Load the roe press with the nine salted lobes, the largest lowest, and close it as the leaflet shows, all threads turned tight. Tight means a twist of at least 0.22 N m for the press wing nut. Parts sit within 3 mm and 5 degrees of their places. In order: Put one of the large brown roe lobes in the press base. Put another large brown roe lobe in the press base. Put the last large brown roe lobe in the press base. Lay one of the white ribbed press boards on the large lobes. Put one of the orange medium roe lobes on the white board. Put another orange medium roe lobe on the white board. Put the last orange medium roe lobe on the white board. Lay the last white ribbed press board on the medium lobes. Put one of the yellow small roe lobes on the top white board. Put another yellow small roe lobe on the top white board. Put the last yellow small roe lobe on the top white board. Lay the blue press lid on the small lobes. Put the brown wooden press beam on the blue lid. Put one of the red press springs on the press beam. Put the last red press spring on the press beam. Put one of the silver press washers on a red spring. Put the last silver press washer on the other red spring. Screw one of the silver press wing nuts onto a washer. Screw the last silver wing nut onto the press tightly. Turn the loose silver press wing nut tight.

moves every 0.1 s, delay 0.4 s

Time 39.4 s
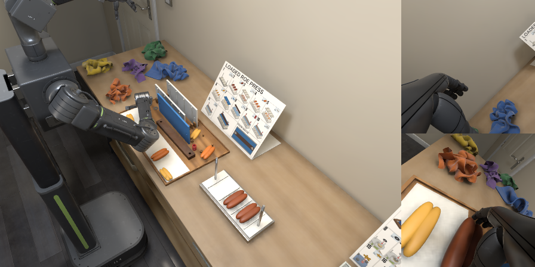C546 R424766548500600500478500598081t513480598i518599599m504597601r489599597l476595581e444711453 L408658611517598509414520453080t513510603i518411604m503410605r489410602l476412586e309642592

Rt500505501i500492503m500495502r500497501l500498501
Rt500506503r500496500l500498502
Rr500497500
Rt500504502
R499498499
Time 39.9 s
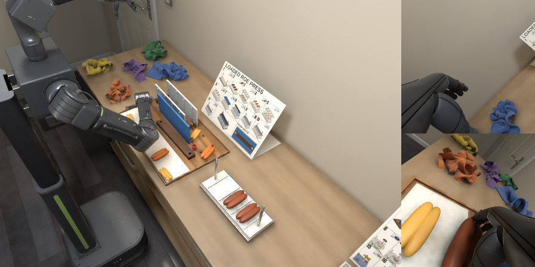C546 R424766548500600500478500598081t513481598i518595601m504595602r490591602l476588585e444711453 L408658611517598509414520453080t513510603i518411604m503410605r489410602l476412586e309642592

R500493497
R503482493
R510471483501501500500t498503501
R521463466503504500500
R531461450504508501500
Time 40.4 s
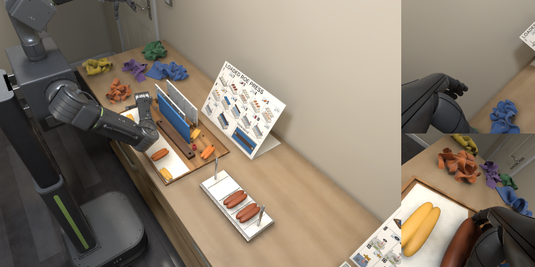C546 R424766548500600500478500598081t513482600i518595601m504594603r490587602l476586587e444711453 L408658611517598509414520453080t513510603i518411604m503410605r489410602l476412586e309642592

R539462438504513501500
R543464433504516502500e518479425
R545466431504519502500e512475423
R546467432504521502500e507471423
R546468432504523502500e501467425
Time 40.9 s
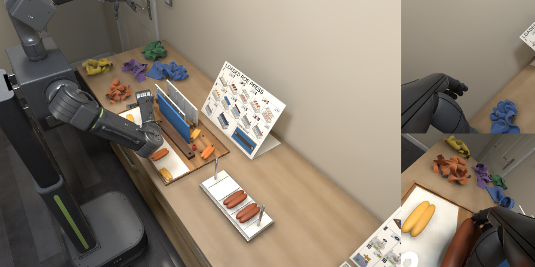C546 R430754538500600503483497598081t513482600i518595601m504594603r490587602l476586587e449709443 L408658611518598509414520453080t513510603i518411604m503410605r489410602l476412586e309642592

R547467432503525502500
R548468432503527503500
R549468433502528503500
R550468434502528504500t500504501i499495502
R551468435501528503500
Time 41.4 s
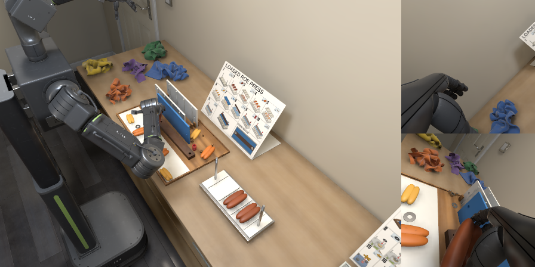C546 R448741512499600510510490599081t512482600i518595601m504594603r490587602l476586587e454699413 L408658611518598509414520453080t513510603i518411604m503410605r489410602l476412586e308642592

R551468435501528503500
R552469436500527503500
R552469437500525503500
R553471437499523503500
R555473438498521502500
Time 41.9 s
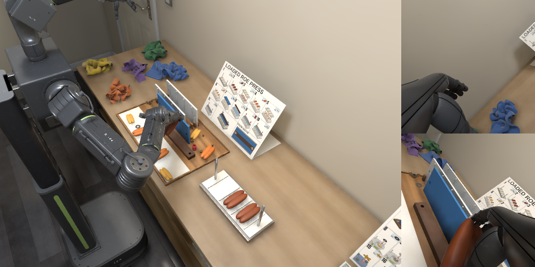C546 R468729486499599513547489588081t513483599i518595601m504594603r490587602l476586587e450681387 L408658611518598509414520453080t513510603i518411604m503410605r489410602l476412586e309642592

R556476438497519502500
R558480439496517501500
R559488440495514501500
R560500442494509500500
R558517446493504499500
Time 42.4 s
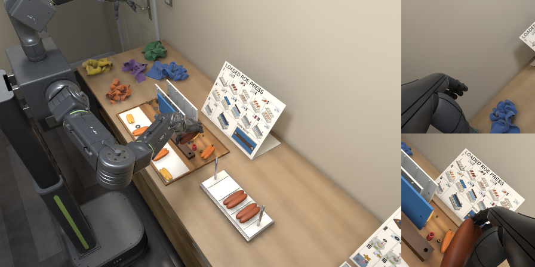C546 R490717461499599513573492568081t513483599i517595601m504594603r490587602l476586587e443658374 L408658611518598509414520453080t513510603i518411604m503410605r489410602l476412586e309642592

R551538455493500499500
R541558465494498499500
R529573476495498499500
R519579485
R510578492e510545520
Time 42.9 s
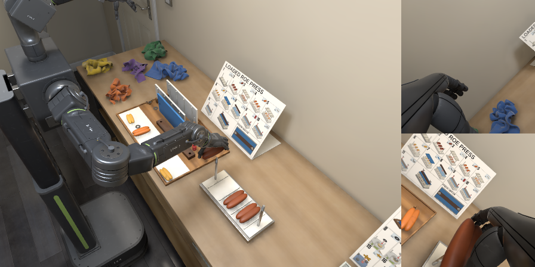C546 R513716439499600506582497557081t513483599i517595601m503594603r490587602l476586587e441653373 L408658611518598509414520453080t513510603i518411604m503410605r489410602l476412586e309642592

R503570496e509541520
R500557499t498504501i501495502e507533518
R498542500
R498525501
hold
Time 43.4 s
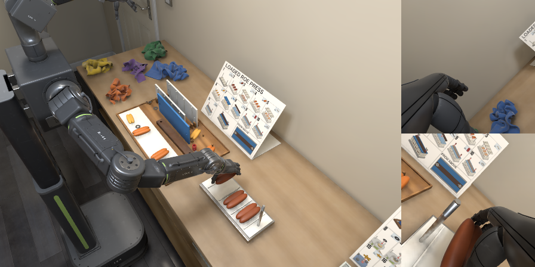C546 R524744430499600501581500558081t513483599i517595601m503594603r490587602l476586587e447670379 L409658611517598509414520453080t513510603i518411604m503410605r489410602l476412586e309642592

R499504500499500499500
hold
hold
hold
Rt500504501i499495502m500496501
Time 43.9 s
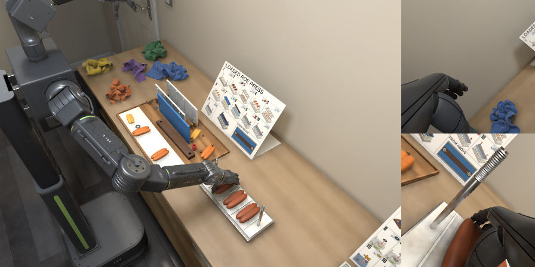C546 R524758430500600501581500558081t512483599i518595601m504595603r490587602l476586587e448679384 L409658611517598509414520453080t513510603i518411604m503410605r489410602l476412586e309642592

hold
R498499501
hold
R498498501
hold
hold
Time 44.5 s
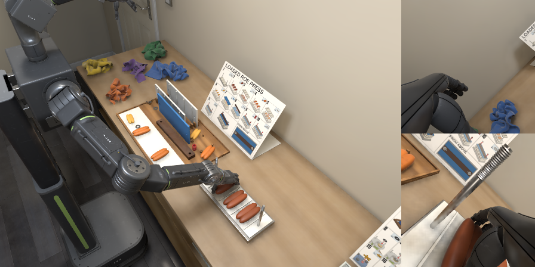C546 R524758430500600500581500558081t512483599i518596601m504595603r490587602l476586587e448679384 L409658611517598509414520453080t513510603i518411604m503410605r489410602l476412586e309642592

R499499500
hold
hold
R499502500
R499506499
R499506499
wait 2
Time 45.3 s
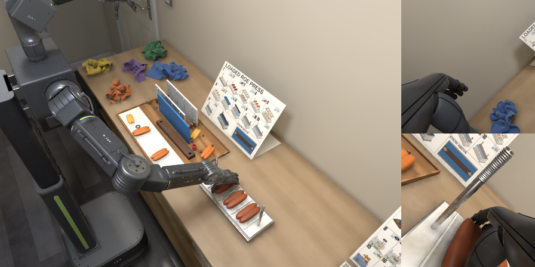C546 R524758430500600500581500558081t513483599i518596601m504595603r490587602l476586587e448679384 L409658611517598509414520453080t513510603i518411604m503410605r489410602l476412586e309642592

hold
Rt499504502
Rt499501501i500498501m500499501
Rt500500499i500501500m500501500
Rt500499499i500501499m500501499r500501500l500501499
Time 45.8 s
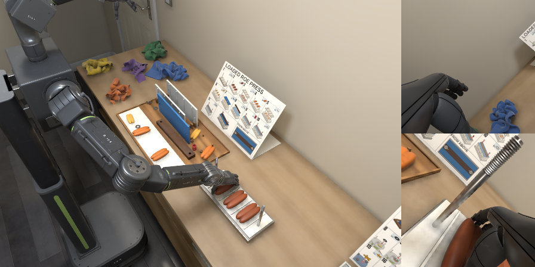C546 R524760430500600500581500558081t513483599i518596601m504595603r490587602l476586587e448681385 L409658611517598509414520453080t513510603i518411604m503410605r489410602l476412586e309642592

Rt500498499i500501499m500501499r500503500l500502499
Rt500498499i500502498m500502498r500503500l500503498
Rt499496498i500504497m500504497r500505499
Rt499496497r500503499l500503498
Rt500499499m500503498r500506496l500508495
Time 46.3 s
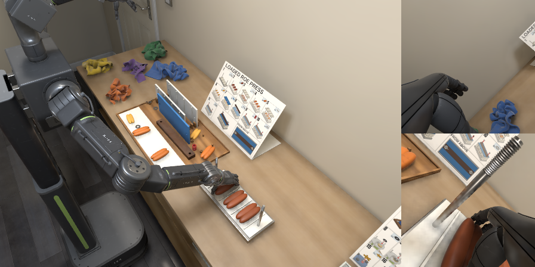C546 R524760430500600500581500558081t513482599i518598600m504596603r490587602l476586587e448681385 L408658611517598509414520453080t513510603i518411604m503410605r489410602l476412586e309642592

Rr500507495
R499499500i500499500r500507495
Rl500504497
R499498500
R499497500r500501500l499504497
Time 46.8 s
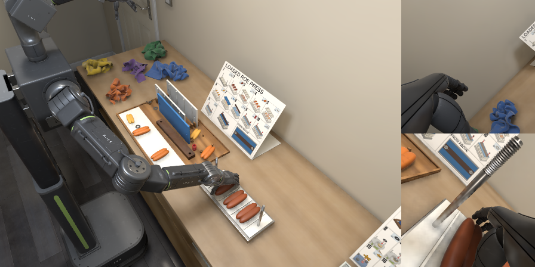C546 R524760430500600500581500558081t512477596i518601597m504600599r489594600l477589585e448681385 L408658611517598509414520453080t513510603i518411604m503410605r489410602l476412586e309642592

R499496500
R499487500
R499475500l500501499
R497457505501500501500
R494442512501500503500
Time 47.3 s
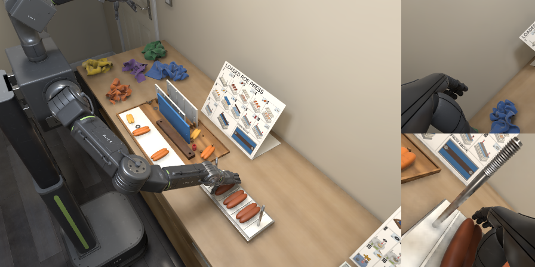C546 R524760430500600500581500558081t512478597i518600597m504601599r489601595l477596580e448680385 L409658611517598509414520453080t513510603i518411604m503410605r489410602l476412586e309642592

R488437527502500506500
R482441542503500508500
R476451557503500510500
R473463567504500511500
R471473573504500511500m500499500
